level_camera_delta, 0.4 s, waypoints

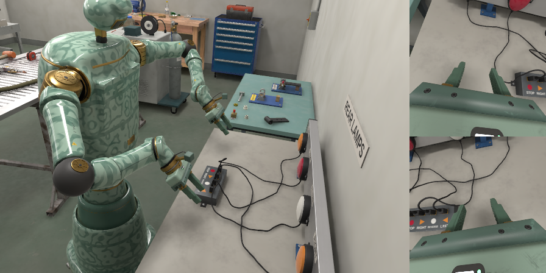R 18 663 788, 68 72 -13, -17 -2 -99, 56. L 147 658 1248, 66 71 -24, -34 1 -94, 56. Base. Camera 792, 3 49 87, 100 -6 0

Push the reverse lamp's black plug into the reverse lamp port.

done
